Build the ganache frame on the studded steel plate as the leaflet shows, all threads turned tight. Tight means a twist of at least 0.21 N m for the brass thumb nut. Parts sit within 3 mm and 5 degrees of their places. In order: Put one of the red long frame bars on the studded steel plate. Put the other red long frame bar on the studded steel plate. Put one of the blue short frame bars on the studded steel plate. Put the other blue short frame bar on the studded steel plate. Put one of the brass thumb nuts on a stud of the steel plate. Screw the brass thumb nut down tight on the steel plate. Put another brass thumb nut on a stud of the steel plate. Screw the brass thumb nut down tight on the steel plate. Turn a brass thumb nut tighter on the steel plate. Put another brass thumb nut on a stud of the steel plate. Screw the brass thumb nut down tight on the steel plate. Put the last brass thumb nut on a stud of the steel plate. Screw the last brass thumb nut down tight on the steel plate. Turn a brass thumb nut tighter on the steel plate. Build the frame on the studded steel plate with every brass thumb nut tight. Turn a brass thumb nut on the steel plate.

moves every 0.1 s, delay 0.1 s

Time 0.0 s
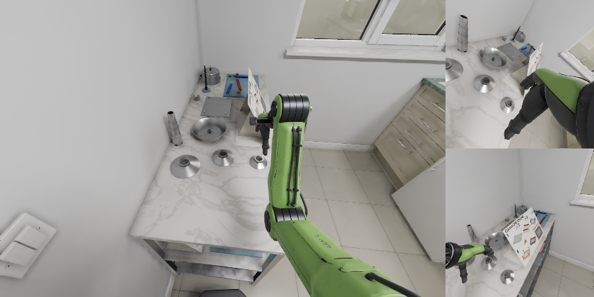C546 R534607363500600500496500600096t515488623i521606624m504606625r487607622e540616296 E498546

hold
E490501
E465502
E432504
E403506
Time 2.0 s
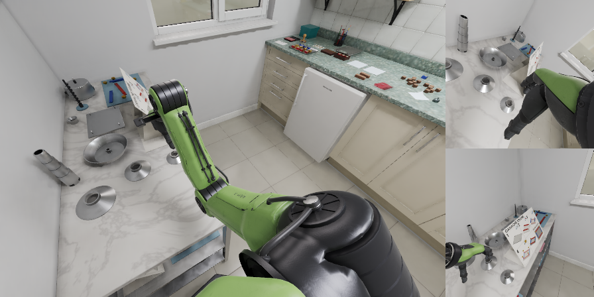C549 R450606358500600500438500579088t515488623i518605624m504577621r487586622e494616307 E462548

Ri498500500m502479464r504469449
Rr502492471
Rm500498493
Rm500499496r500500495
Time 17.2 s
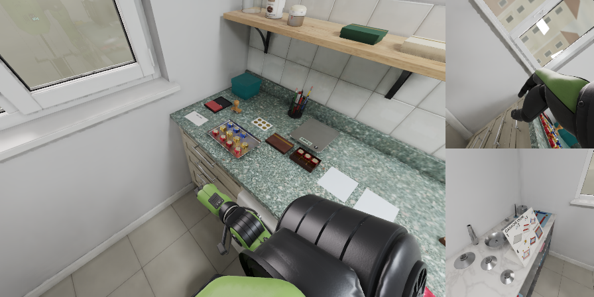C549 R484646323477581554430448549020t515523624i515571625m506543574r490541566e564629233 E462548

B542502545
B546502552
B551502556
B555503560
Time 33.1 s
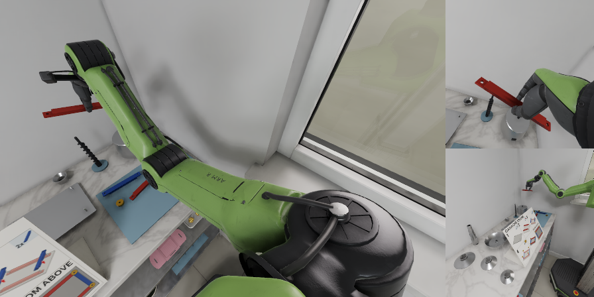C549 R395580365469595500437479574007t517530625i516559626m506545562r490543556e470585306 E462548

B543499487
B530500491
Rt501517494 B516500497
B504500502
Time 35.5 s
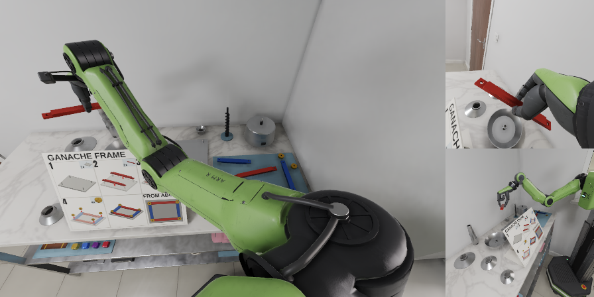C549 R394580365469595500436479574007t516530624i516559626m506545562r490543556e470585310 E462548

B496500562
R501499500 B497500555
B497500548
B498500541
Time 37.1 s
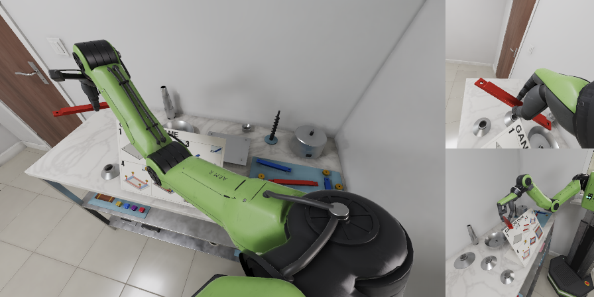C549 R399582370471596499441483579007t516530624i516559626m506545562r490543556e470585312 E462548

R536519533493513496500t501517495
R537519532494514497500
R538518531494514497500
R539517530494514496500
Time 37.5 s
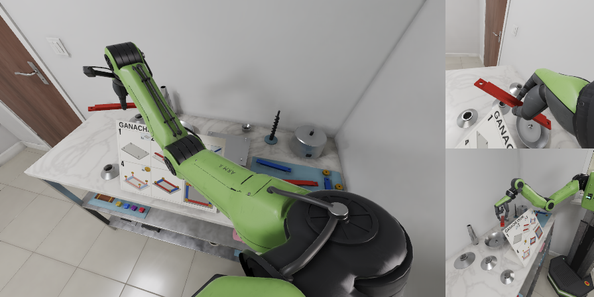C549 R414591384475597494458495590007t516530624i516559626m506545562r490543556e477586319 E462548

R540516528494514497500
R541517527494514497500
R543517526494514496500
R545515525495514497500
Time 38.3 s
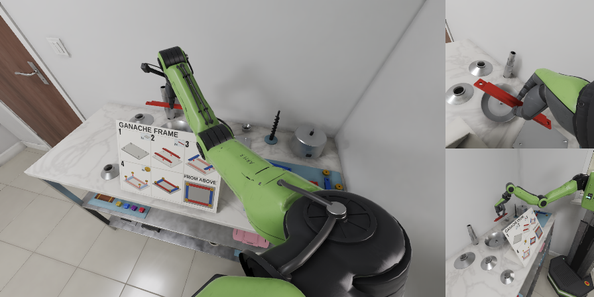C549 R451606406480597487499513599007t516530624i516559626m506545562r490543556e495587331 E462548

R547516516496513496500
R548517515496513496500
R548517513496512496500
R548518511497512496500
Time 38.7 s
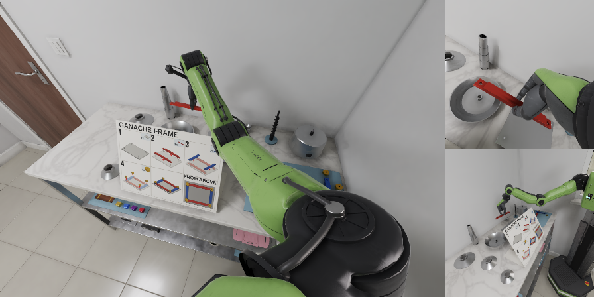C549 R471613413483597484519519596007t516530624i516559626m506545562r490543556e505588334 E462548

R547519509498511496500
R547521508498510495500
R546523507500509495500
R543526506502507495500
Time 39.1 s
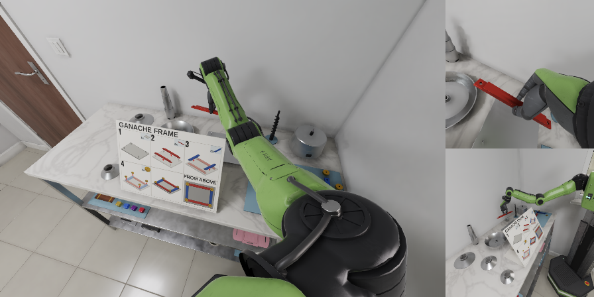C549 R491622417486598483535521591007t516530624i516559626m506545562r490543556e515590336 E462548

R538531505504503494500
R531536504507498494500
R519540501510493494500
R509541498511490495500
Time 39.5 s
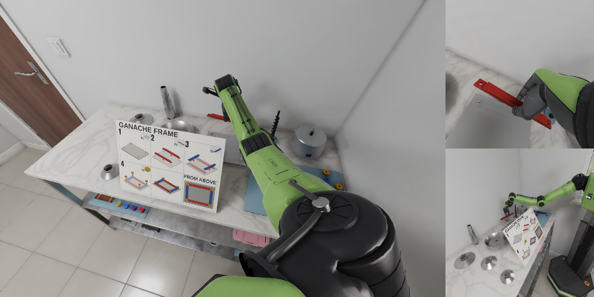C549 R506637420494599491538511592007t516530624i516559626m506545562r490543556e525598334 E462548

R503538496509490497500
R501533496507492498500
R500524497504494499500
R500517499
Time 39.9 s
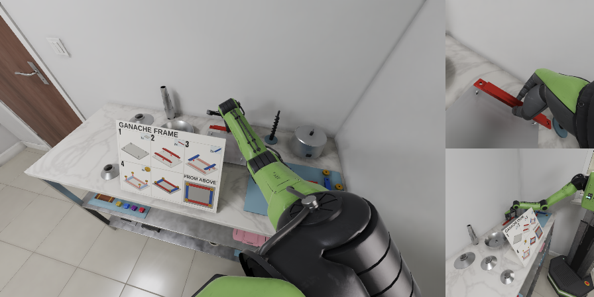C549 R508652419498600503525498597007t516530624i516559626m506545562r490543556e532609326 E462548

R499509500
hold
hold
hold
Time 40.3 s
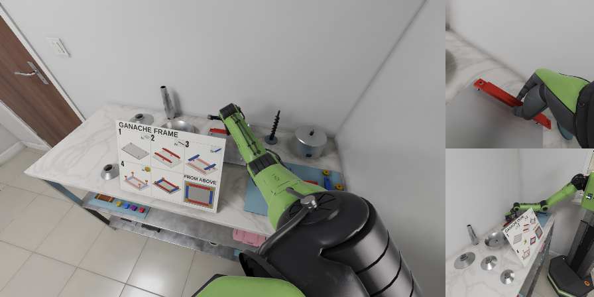C549 R508656419498600503524498597007t516530624i516559626m506545562r490543556e532610325 E462548

hold
hold
R499499500
hold
R499499499
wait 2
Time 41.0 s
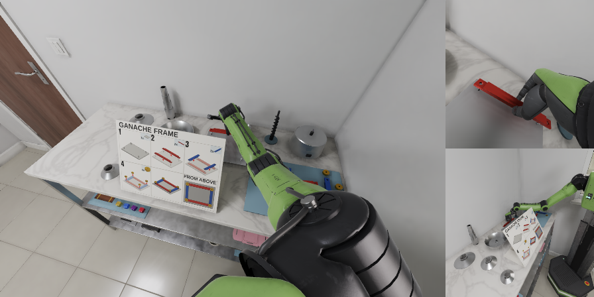C549 R508656419498600503524498597007t516530624i516559626m506545562r490543556e532610325 E462548

R499502502500500501500
R499505504499501501500
R499505504
R500503502
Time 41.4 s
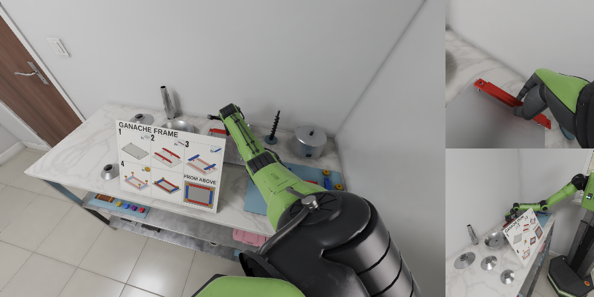C549 R508657420497600502525499597007t516530624i516559626m506545562r490543556e531610325 E462548

R500502500
hold
hold
R500500500500500500500
hold
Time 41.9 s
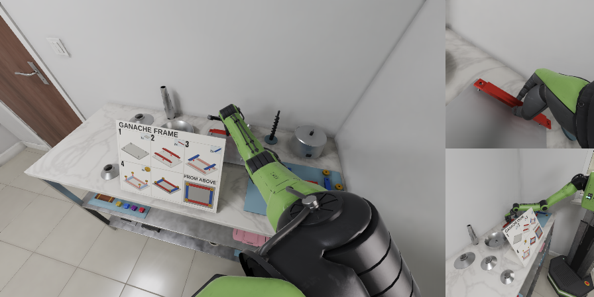C549 R507658420497600502524499597007t516530624i516559626m506545562r490543556e530609326 E462548

hold
hold
R500500500
R500501500
R499502499
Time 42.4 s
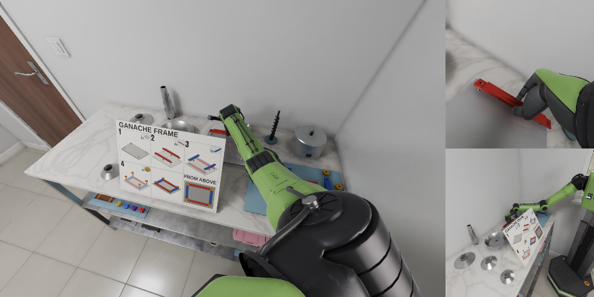C549 R508658420497600502524499597007t516530624i516559626m506545562r490543556e530609326 E462548

R499502499
R500503500
R500504500
R500504500500500501500
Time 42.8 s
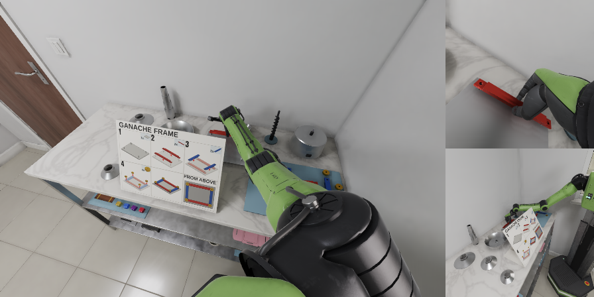C549 R508660420497600502524499597007t516530624i516559626m506545562r490543556e530609326 E462548

R500504500
R500504500
R500504501
R500505501
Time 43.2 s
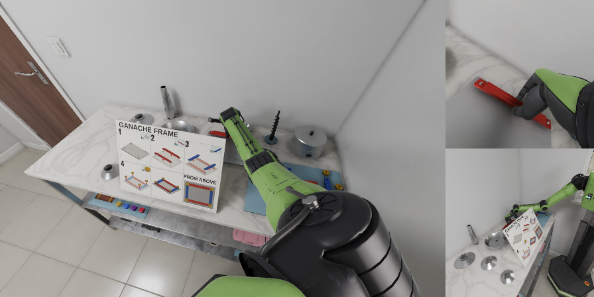C549 R507662420496600502524499597007t516530624i516559626m506545562r490543556e529609326 E462548

R500505500
R500503500t502518495i502485495
R500503499
hold
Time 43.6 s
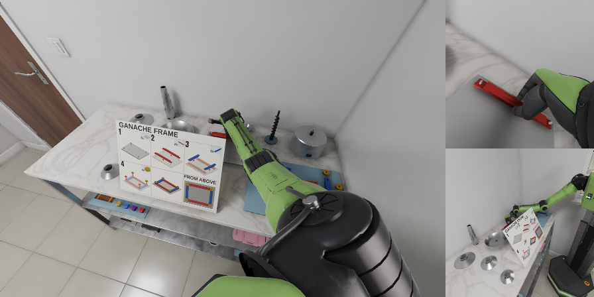C549 R508664420496600502524500597007t516530624i516559626m506545562r490543556e529609326 E462548

R500502500
Ri502483494
hold
hold
hold
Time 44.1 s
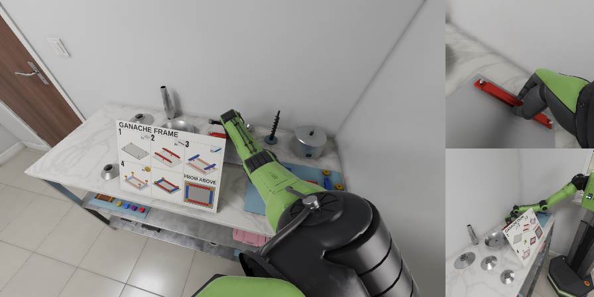C549 R508665420496600502524500597007t515530624i516560626m506545562r490543556e529609326 E462548

Rt502513496i502488496
Rt501504499i501496499
Rt500499500i500501500
Rt500498500i499502500
Rt500497500i499503500
Rt500496500i499504500
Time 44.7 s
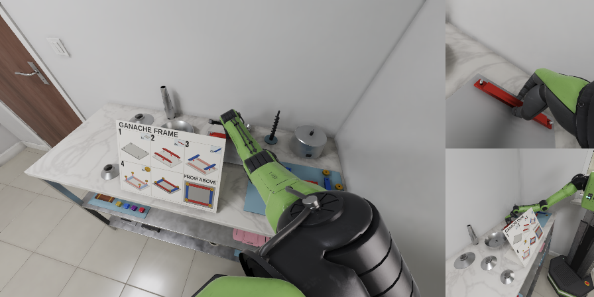C549 R508665420496600502524500597010t515528625i516561626m506545562r490543556e529609326 E462548

Rt500493500i499512499m500499505r500498504
Rt500496500m500499504r500499505
Rt500499500i500507499m500499508r500499506
Ri500500499m500500506r500499506
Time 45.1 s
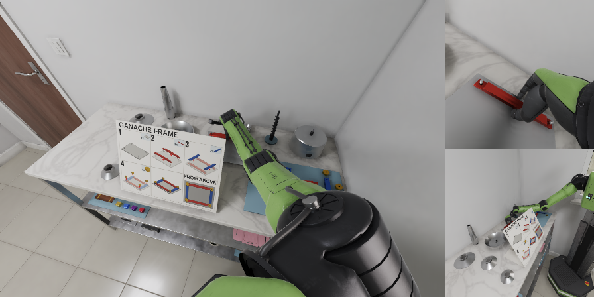C549 R508665420496600502524500597020t515522625i515570626m506544566r490542559e529609326 E462548

Ri500498500m500500506r500499505
Ri500498500m500500502r500499504
Rm500500502
Rm500500502
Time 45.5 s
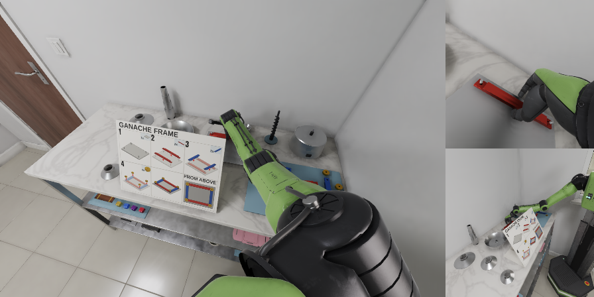C549 R508665420496600502524500597019t515523625i515571625m506543572r490541566e529609326 E462548

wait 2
R500497500e499496500
R500490500e499489500
R500483500500500500500e500482500
R500477499e500479500
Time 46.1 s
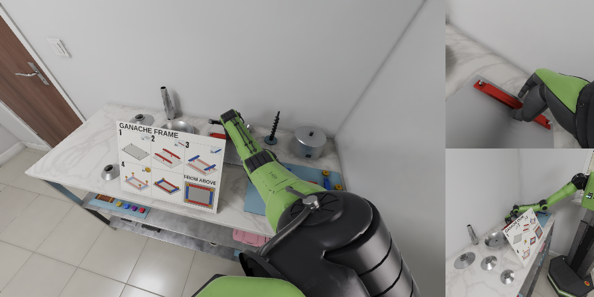C549 R508665420496600501524500597019t515523625i515571625m506543574r490540566e529609326 E462548

R500472499e501478500
R500473499e501478500
R500476500e500478500
R500479500e500478500
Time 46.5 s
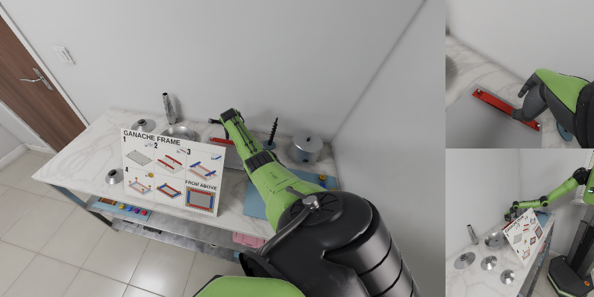C549 R508663420496600502524499597019t515523625i515571625m506543574r490540566e529609326 E462548

R500479500e500478500
R500477500e500478500
R500477500e500478500
R500478500e500478500
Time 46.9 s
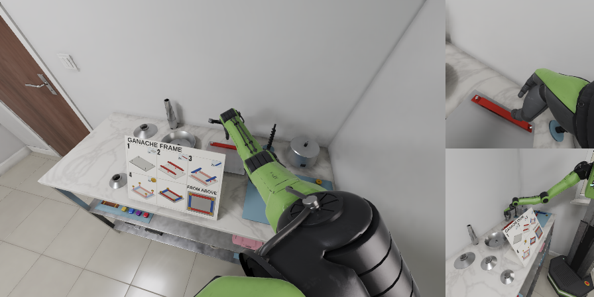C549 R508663420496600501524500597019t515523625i515571625m506543574r490540566e529609326 E462548

R500480500e500478500
R500483500e499479500
R500490499e499485500
hold
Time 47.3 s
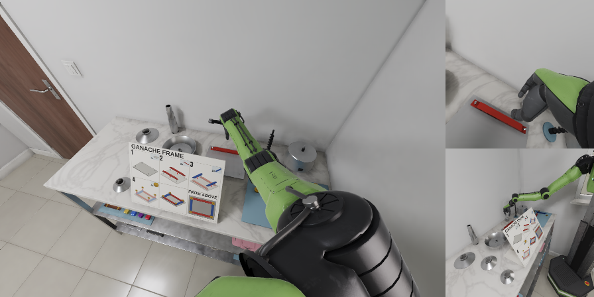C549 R508664421496600502524500597019t515523625i515571625m506543574r490540566e529609326 E462548

hold
hold
hold
hold
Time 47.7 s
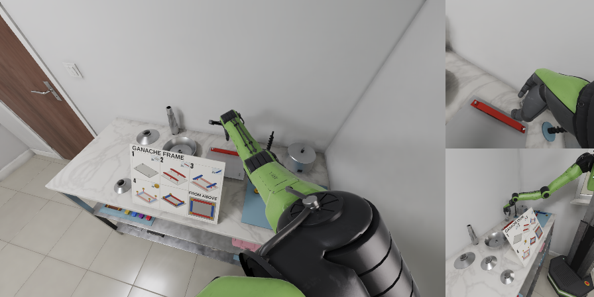C549 R508665420496600501524500597019t515523625i515571625m506543574r490540566e529609326 E462548

R507506497504501501500t500499500i500501500
R516514492508502502500
R525522484512501503500
R530524477514499505500
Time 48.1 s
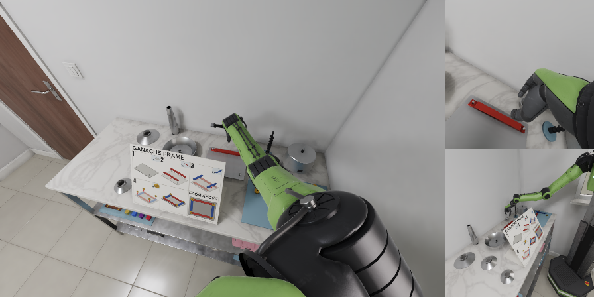C549 R511668419494600507525495597020t515523625i515571625m506543574r490540566e534613322 E462548

R532524470514497507500
R532520467513495508500
R534516466511493509500
R536513467509492509500
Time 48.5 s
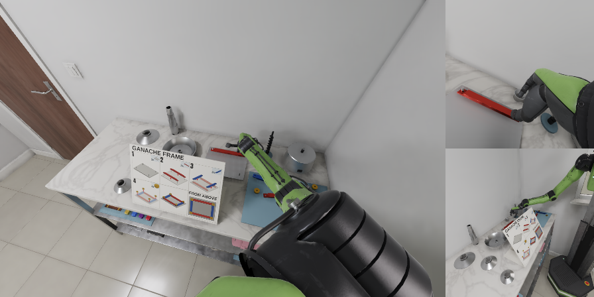C549 R524677408485595526523478595020t515522625i515572625m506543574r490540566e555622306 E462548

R538511467506491509500
R538509468504490508500
R537507467501489508500
R536507466499489508500
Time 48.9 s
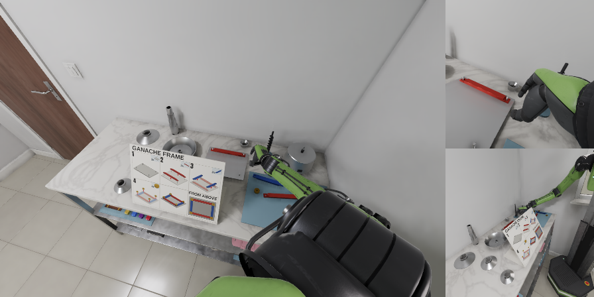C549 R539682395469589532514470595020t515522625i515572625m506543574r490540566e578617294 E462548

R535506465497489507500
R534504464495489506500
R533502463494489506500
R532500463493490507500
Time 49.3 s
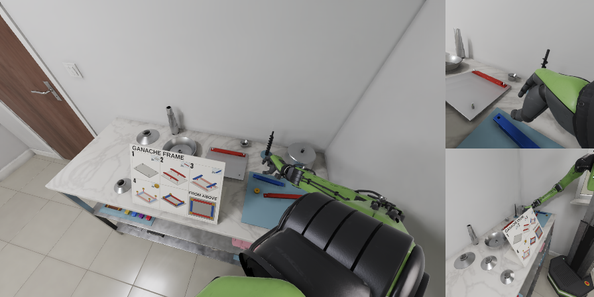C549 R554684380455586522501475597020t515522625i515572625m506543574r490540566e592606289 E462548

R532497463491490506500
R531494463491490506500
R530492463490491506500
R527492464489493506500
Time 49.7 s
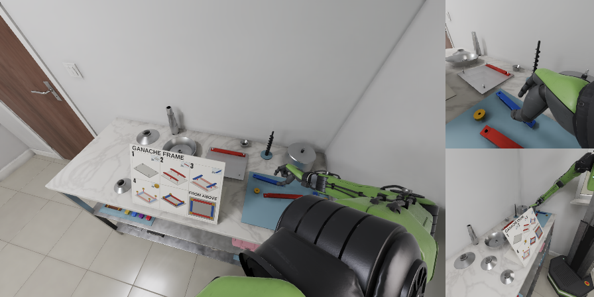C549 R568684363445583505488486598020t515522625i515572625m506543574r490540566e600596287 E462548

R520498472491497504500
R513504482494502502500
R506508490497504501500
R501509496499504500500
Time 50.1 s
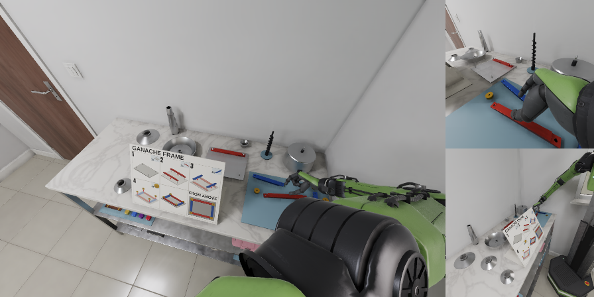C549 R577683351440579492484498599020t515522625i515572625m506543574r490540566e603591286 E462548

R499506499500503500500
hold
hold
hold
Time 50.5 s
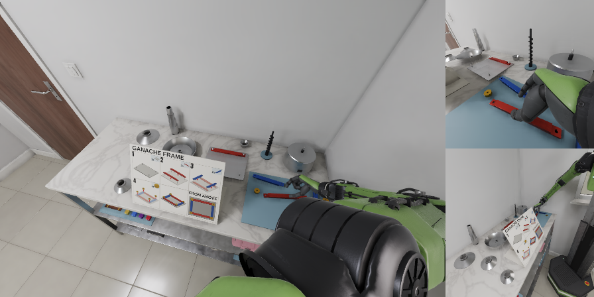C549 R577685350439579494488499599020t515522625i515572625m506543574r490540566e602594284 E462548

hold
R500504500500504503500
R501508500499508506500
R501510499499510507500
R500511499499509506500
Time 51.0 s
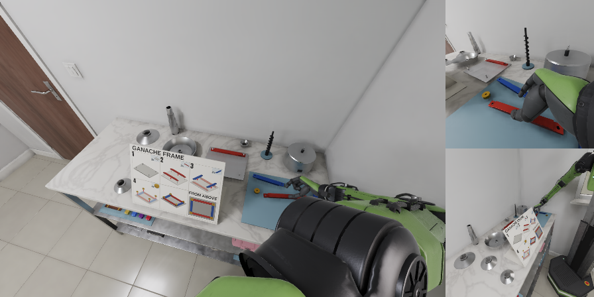C549 R578687350434575498496499600020t515522625i515572625m506543574r490540566e601597283 E462548

R499511499499507502500
R498511499499505499500
R498510499499503496500
R498508500500501493500
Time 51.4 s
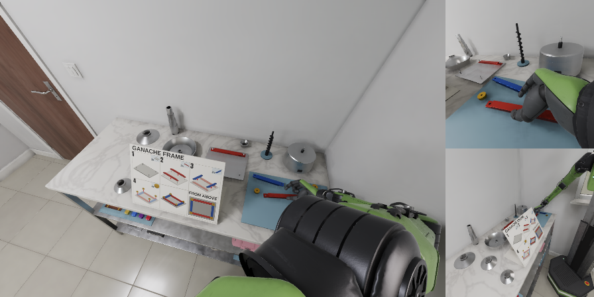C549 R577692349433574503505501600020t515522625i515572625m506543574r490540566e598602280 E462548

R499507500500500492500
R499506500500500492500
R499506500500500493500
R499505500500500494500
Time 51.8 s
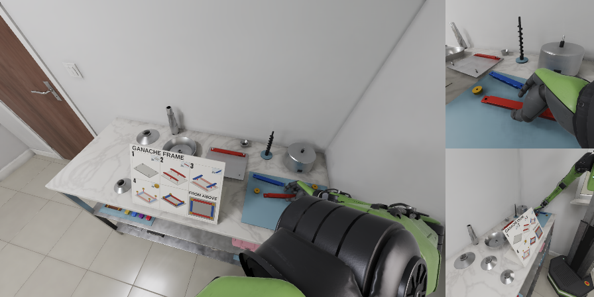C549 R577695350441581503506500600020t515522625i515572625m506543574r490540566e599602279 E462548

R499504500500500495500
R499503500500500496500
R499502500500500497500
R500502500
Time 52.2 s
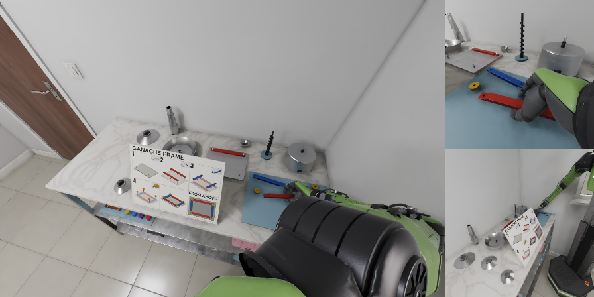C549 R577697350447585503506500600020t515522625i515572625m506543574r490540566e599601279 E462548

hold
Rt499500500
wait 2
Rt499505500i500496500
hold
Rt499505500i500496500
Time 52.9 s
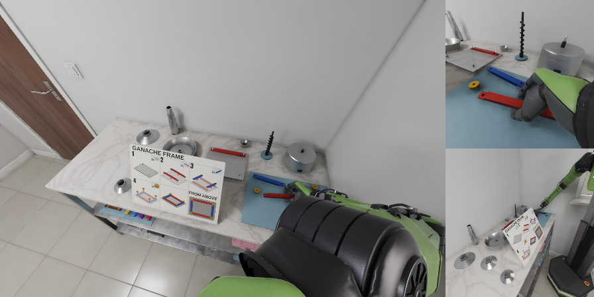C549 R577697350448585503506500600019t516523625i515570625m506543574r490540566e599601279 E462548

Rt499505500i500496500
Rt499505500i500496500
Rt499506499i500495500
Rt499506499i500495500
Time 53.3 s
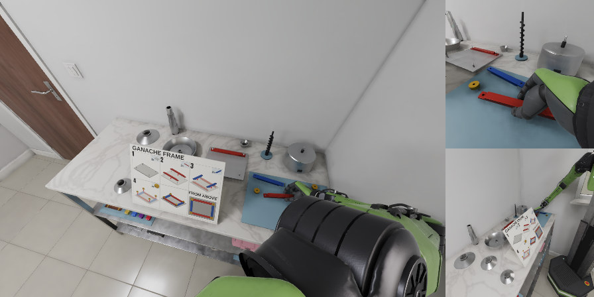C549 R577697350448585503506500600011t516528625i515565625m506543574r490540566e599601279 E462548

Rt499506499i500495500
Rt499500500i500497500
Rt499505498i500494498r500500499
Rt500511496i502489496m500500497r500500497
Rt501517495i503485495
Rt500511497i502491497m500500497r500500497
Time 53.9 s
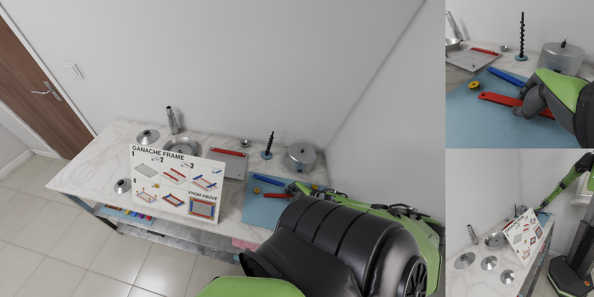C549 R577698350448585504506500600007t516530624i515561625m506544574r490541565e599602279 E462548

Rt499507499i500495499m500500497r500500497
Rm500500497
Ri500494498m500500497r500500497
Rt500508498i501492498m500500497r500500497
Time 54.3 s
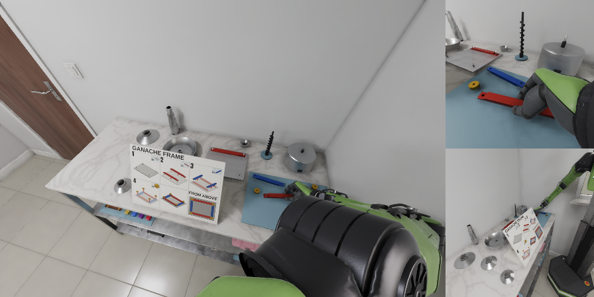C549 R577698350448585504506500600007t516531624i515562626m506544569r490541561e599601279 E462548

Rt501510497i502490497m500500497
Rt501512496i502488496m500500497r500501498
Rt501513496i502487496m500500497r500501498
Rt500508497i501492497m500500497
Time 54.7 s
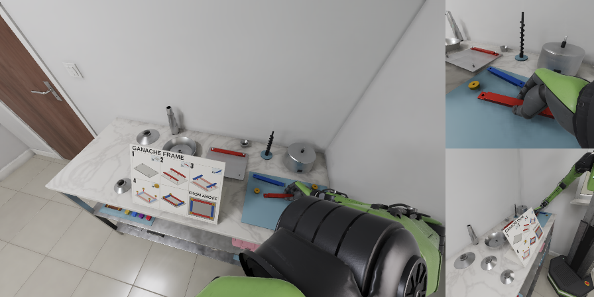C549 R577698350448585504506500600006t516532624i516562625m507544565r490541558e599601279 E462548

Rt500506498i501494498m500501498r500501499
hold
Rt500506499m500501501
Rm500500501
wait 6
Rt500508498i501492498
Ri501491498m500500499
Rt500509497
Ri501490497r499501499
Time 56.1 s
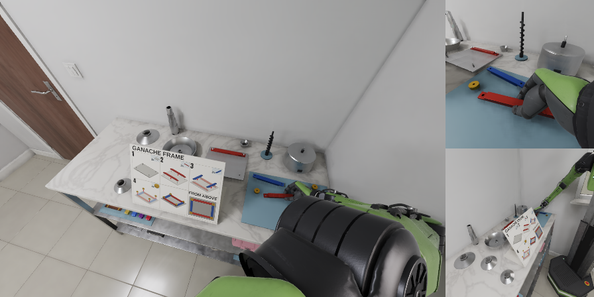C549 R577698350448585504506500600007t516531624i516562625m507545564r490542556e599601279 E462548

hold
hold
R500491501500496500500
R499481502500492501500
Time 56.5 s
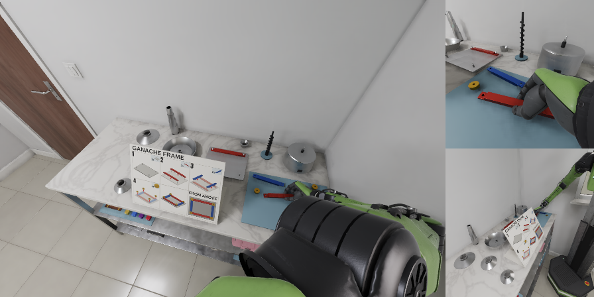C549 R577698350448585504506499600007t516531624i515561625m507545563r489543556e599602279 E462548

R494473507501489502500
R488471514502488503500
R479474523504492504500t502512497i502489496
R470478531506497505500t502514496i502487495
